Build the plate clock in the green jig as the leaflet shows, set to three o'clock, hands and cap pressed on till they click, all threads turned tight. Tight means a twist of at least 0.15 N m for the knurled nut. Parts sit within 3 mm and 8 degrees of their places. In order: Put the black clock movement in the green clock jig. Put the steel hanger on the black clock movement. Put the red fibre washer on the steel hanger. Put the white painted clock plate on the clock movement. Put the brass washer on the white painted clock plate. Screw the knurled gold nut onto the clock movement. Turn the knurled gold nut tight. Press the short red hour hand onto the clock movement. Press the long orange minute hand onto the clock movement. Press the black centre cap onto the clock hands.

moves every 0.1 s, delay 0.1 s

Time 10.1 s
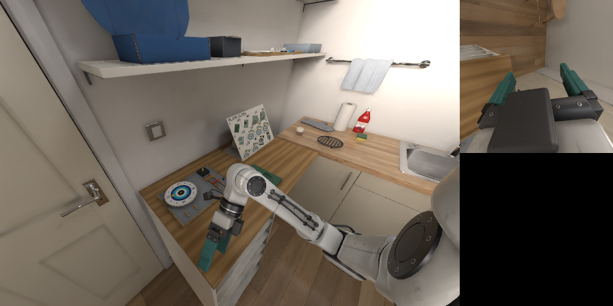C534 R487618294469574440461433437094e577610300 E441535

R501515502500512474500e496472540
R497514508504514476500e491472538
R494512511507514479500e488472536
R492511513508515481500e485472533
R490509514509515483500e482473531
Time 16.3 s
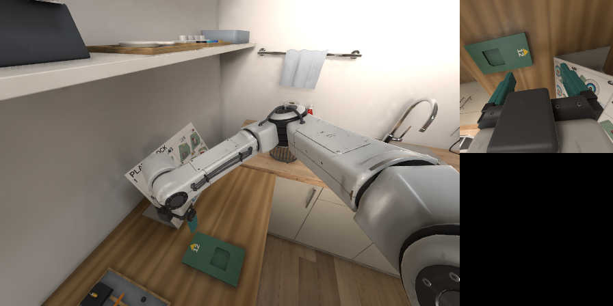C537 R457622318500600500406500535094e537546345 E445537

E629577
E620572
E596557
E560536
hold
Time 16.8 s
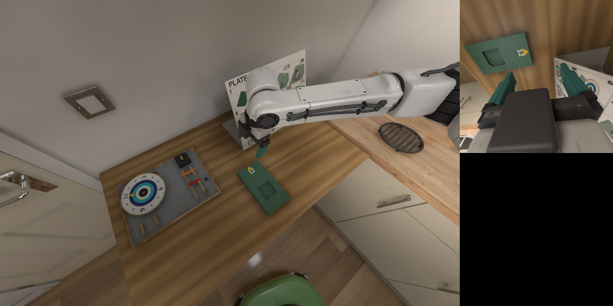C558 R517615330500600500445500584094e597540304 E481559

hold
hold
hold
hold
hold
R491501501500500500476
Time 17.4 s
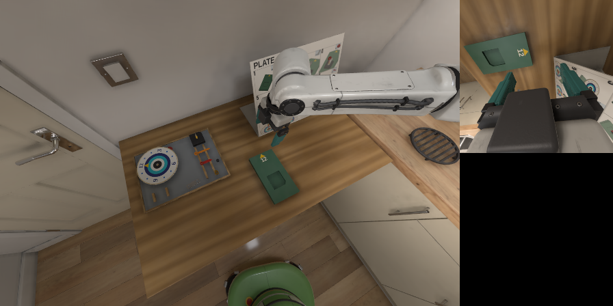C564 R531614327500600500459500591094e607538290 E490564

R480503503
R467506506
R459507508
R453508509
R450509509e455508520
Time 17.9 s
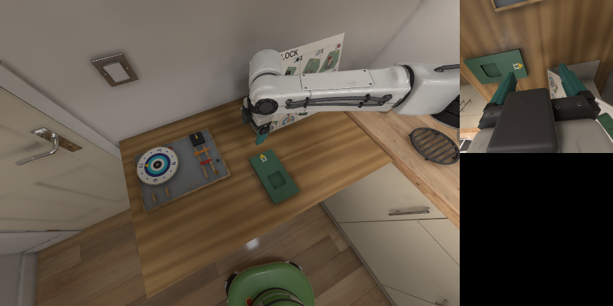C564 R516617330500600500459500591085e596541296 E490564

R449510509e453506518
R449510508e452507515
R450511508e451508512
R450511509e450508509
R449510509e448507506
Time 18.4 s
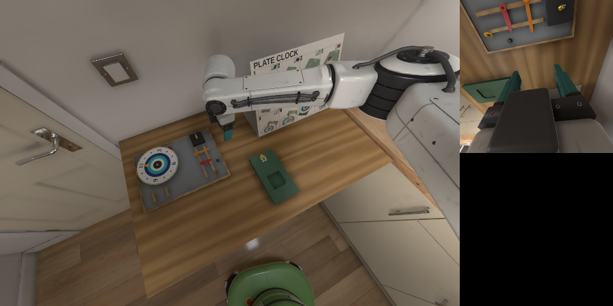C564 R492622335500600500459500591070e571546305 E490564

R449510509e447507503
R452510508e449506500
R458510508e453506497
R471512505e466506496
R485514503
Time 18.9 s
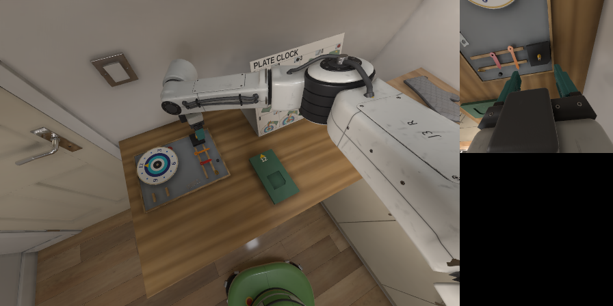C564 R465628340500600500459500591070e543549307 E490564

R496509501
R500502501
hold
hold
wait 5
R500506500
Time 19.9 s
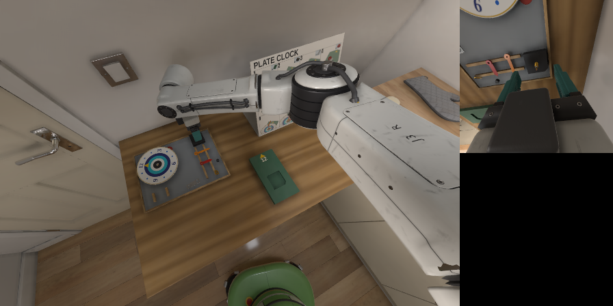C564 R463631340500600500459500591070e539551306 E490564

R500513500500501500500
R499518499
R499519499
R500519500
R500517500
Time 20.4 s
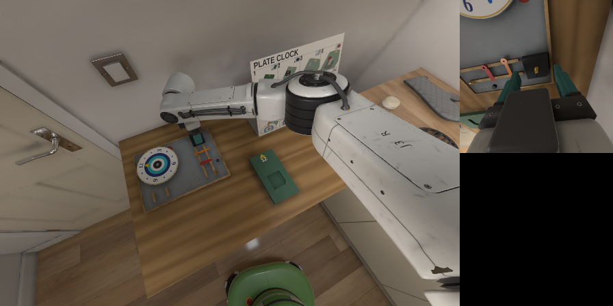C564 R462638340500600500459500591070e537555304 E490564

R500512500
R500507500
R500503499
R500501499
hold
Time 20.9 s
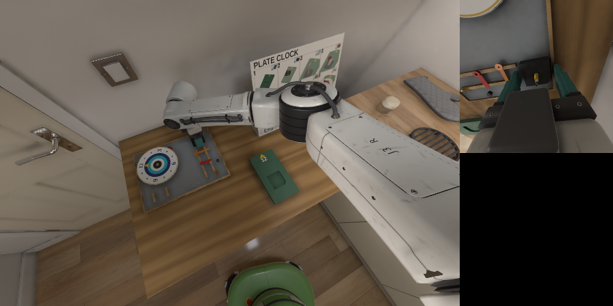C564 R462644340500600500459500591070e535558302 E490564

hold
R500499500500500500460
R500499500500500500460
R500499500500500500460
R500500500500500500460
R500500500500500500460
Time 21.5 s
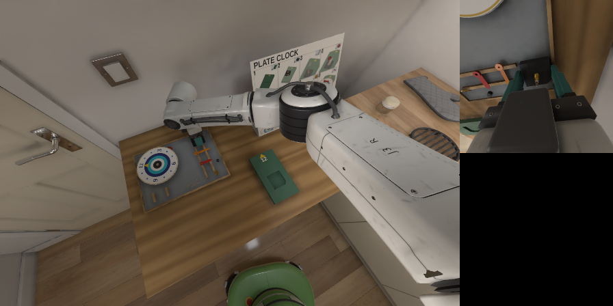C564 R462644340500600500459500591056e535558302 E490564

R500500500500500500490
R500500500500500500490
R500500500500500500490
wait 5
R500491499
R500480499e506487506
R503466499500501500500e512480509
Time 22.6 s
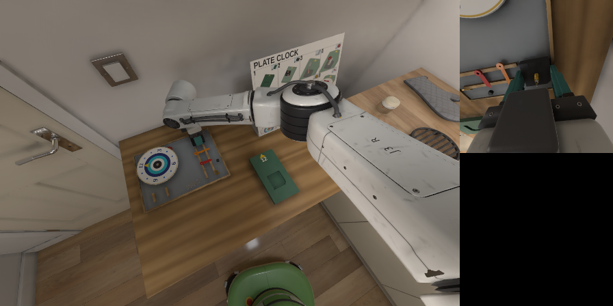C564 R462643340500600500459500591055e535558303 E490564

R508460496499504500500e519479509
R522469488499512500500e534488507
R536485479500520500500e548498503
R545496474500524500500e554505499
R546499473499525500500
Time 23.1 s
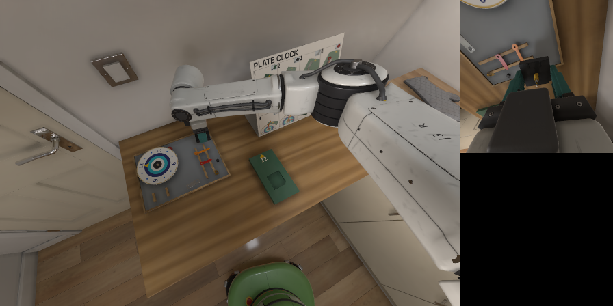C564 R473628334499600501479499598055e550551306 E490564

R546500473499525500500
R546500473499525500500
R546501473499525499500
R546501474499525499500e546509481
R546501474499526500500e546508478
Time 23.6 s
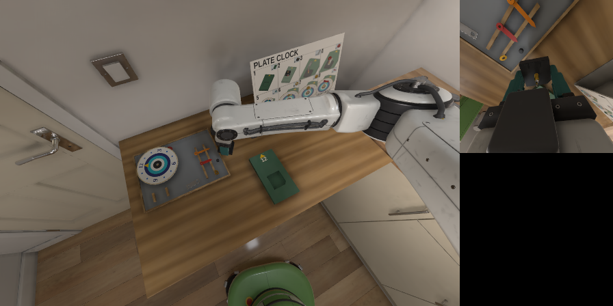C564 R497628320500600500524500597055e578556300 E490564

R546500473500526500500
R545500473500525500500
R545500473499525499500
R546501474499525499500
R546501474500524499500
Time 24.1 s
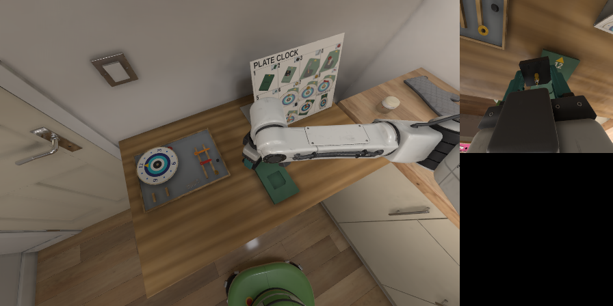C564 R521628306500600500566500575055e602561285 E490564

R544500475500524500500e538504458
R541501477500522500500
R531506482499517500500
R521512487499512500500
R511517493500506499500
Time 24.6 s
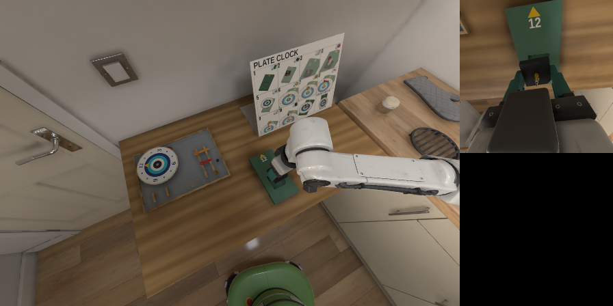C564 R541630294499600500589501545055e620565263 E490564

R505520497500502499500
R501519499
R500516500
R500509500
R500503500
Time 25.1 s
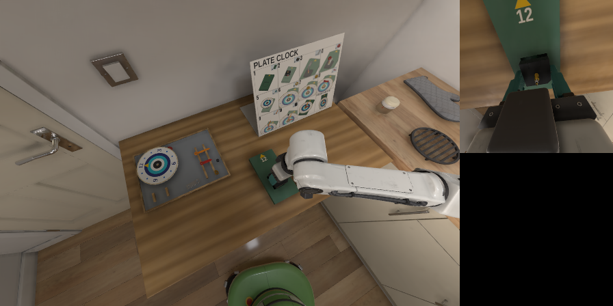C564 R544639293500600500591500542055e621569258 E490564

R500500500
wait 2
R500502500500501500500
R500504499
R500506499
R500506500
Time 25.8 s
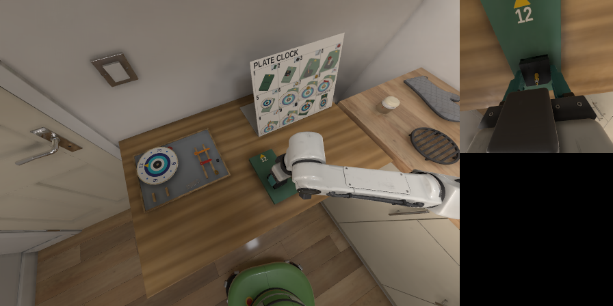C564 R543640293500600500591500542055e620570258 E490564

R500507500
R500507500
hold
hold
hold
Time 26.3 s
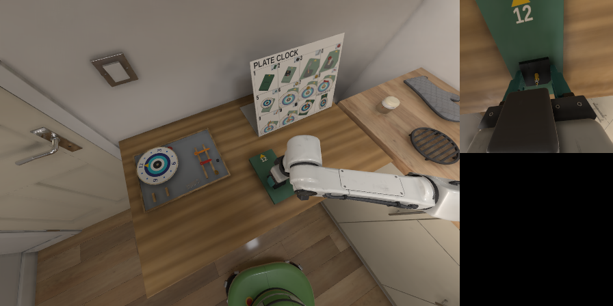C564 R543643293500600500591500541055e620571257 E490564

hold
R500501500500500500514
hold
hold
hold
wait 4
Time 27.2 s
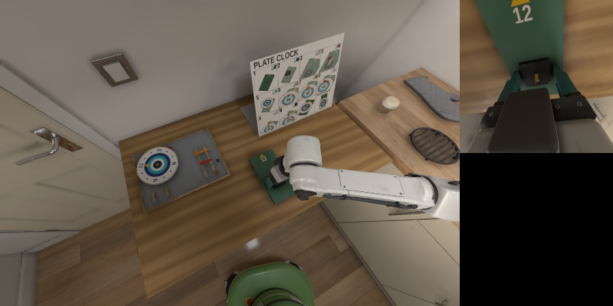C564 R543644293500600500591500541069e620571257 E490564

R500494499
R500485499
R498474500
R493463500
R481465500500499500500e492491521
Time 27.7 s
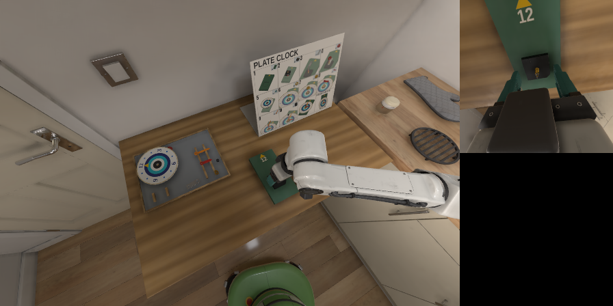C564 R543636293500600500591500541069e621569258 E490564

R463480500500498500500e476502532
R451493500500497500500
R446499499500497500500
R446499499500497500500
R446500500
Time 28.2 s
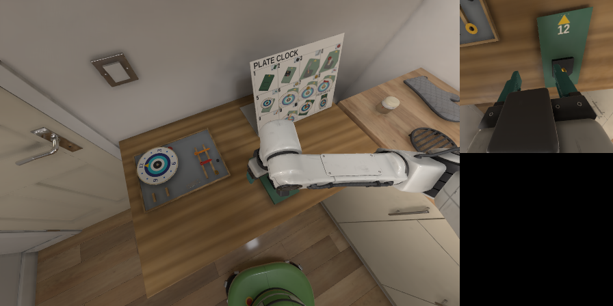C564 R524628293500600500589500545069e607572273 E490564

R447500500500498500500e451509528
R447500499500497501500e451506525
R447500500500497501500e450505521
R447500500500497501500e449504518
R447499500500497500500e448502516
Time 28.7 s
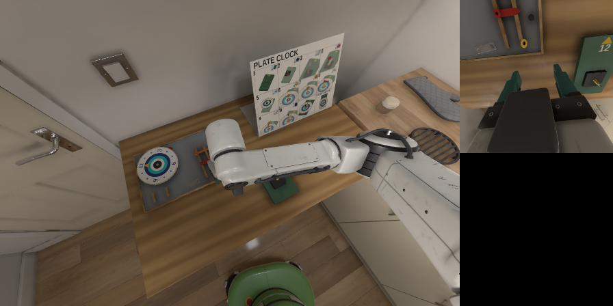C564 R493628293500600500587500549069e581577288 E490564

R447499500501497501500e448499513
R448500500501497501500e450497510
R449501500500497501500e451496507
R458508500e460498503
R472518500501499501500
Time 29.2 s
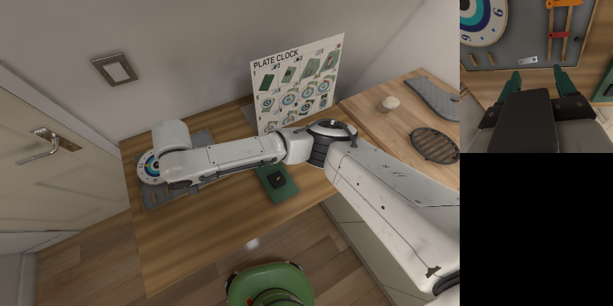C564 R465629293500600500584500554069e553576295 E490564

R486524501
R495523501
R500516500
R501507500
R501501500500500500500
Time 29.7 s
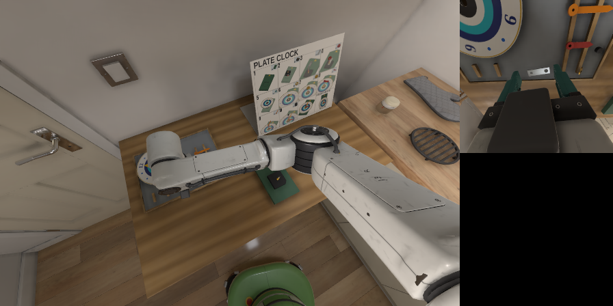C564 R460639293500600500584500554069e545579293 E490564

hold
hold
hold
R504504496
R507509492500501500500
R507514493
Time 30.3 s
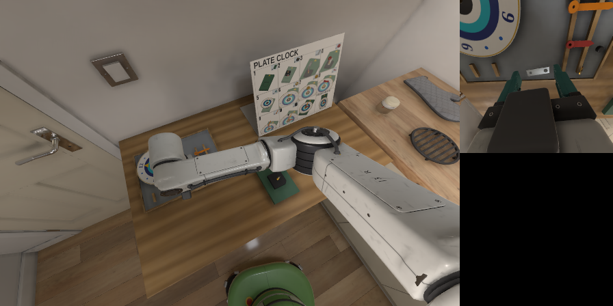C564 R461640292500600500584500554069e546579292 E490564

R504516496500501500500
R502514498
R500509499
R500504500e500499501
hold
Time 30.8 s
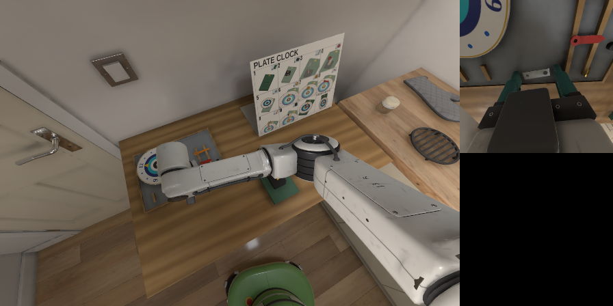C564 R462646291500600500585500553069e548583289 E490564

hold
R500501500500500500460
R500501500500500500460
R500501500500500500460
R500501500500500500460
R500501500500500500460
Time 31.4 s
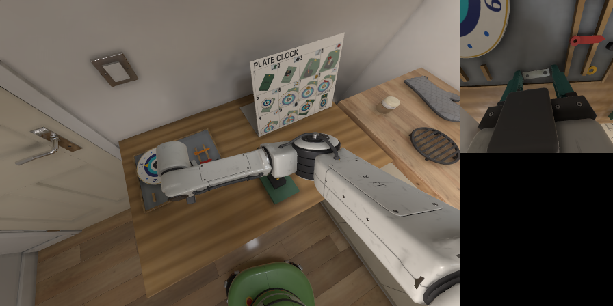C564 R462646291500600500585500553056e548582290 E490564

R500501499500500500490
R500501499500500500490
R500501499500500500490
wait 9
R500492499
R500480499
R501465501500501500500
R505457501500503500500e505485510
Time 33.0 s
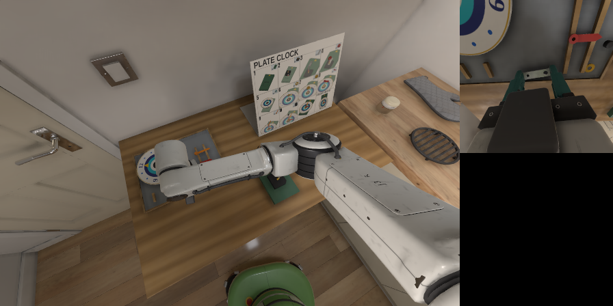C564 R462643290500600500585500553054e548581291 E490564

R521464502500513500500e520493505
R539478504500524500500e537497501
R550491505500530500500e549500496
R553497505500533500500e552496494
R554500504499534500500e553496490
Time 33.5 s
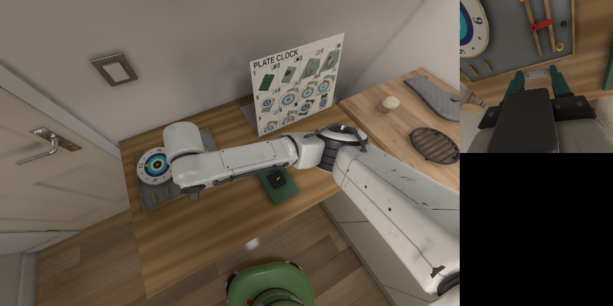C564 R476628292499600501597500526054e562578292 E490564

R555500505499533499500e552499483
R555501505499533499500e552494483
R554501505500534499500e551494479
R555500505500534500500e549501470
R555500505500533500500e545506462
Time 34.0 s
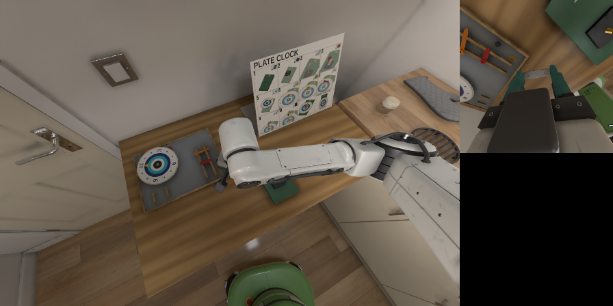C564 R505628295500600501594500465054e590576284 E490564

R554500505499533499500e541506460
R553500505499533499500e536504459
R550500504500530500500e531504459
R544502504500526500500e525503463
R529507503500518499500
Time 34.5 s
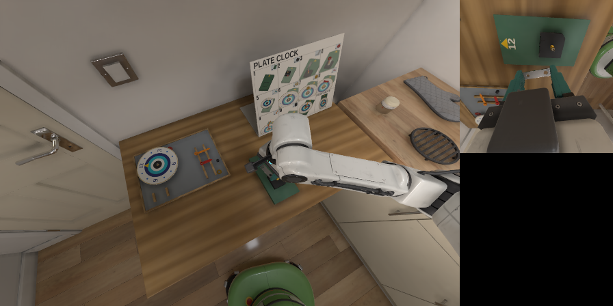C564 R533628297500600500558500418054e611579262 E490564

R515510501500510499500
R506508500
hold
hold
hold
